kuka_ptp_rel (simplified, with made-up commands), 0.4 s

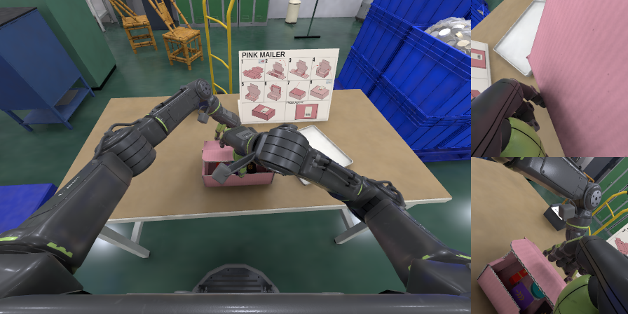R joints 48 21 -54 132 26 -96 46, 404 7 996, 17 11 -98, 86 48 21, 87, tips 15 -3 124, 21 98 126, 4 98 125, -12 99 121, -27 96 107. L joints 71 5 -65 34 91 -74 -66, 594 22 864, -6 6 -100, -5 100 6, 57, tips 15 2 125, 15 -96 125, 7 -44 74, -10 -40 66, -22 -39 60. Torso joints 433. Base. Head 0 52. Camera 99 0 1395, 61 0 -79, 0 -100 0

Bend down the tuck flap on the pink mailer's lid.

R: PTP_REL {A1 -0.87, A2 0.97, A3 0.14, A4 -3.97, A5 -1.49, A6 5.89, A7 -2.33}
R: GRIP(88.1)
L: PTP_REL {A1 -0.01, A2 0.04, A3 -0.01, A4 0.12, A5 -0.01, A6 0.01, A7 0.08}
L: GRIP(57.3)
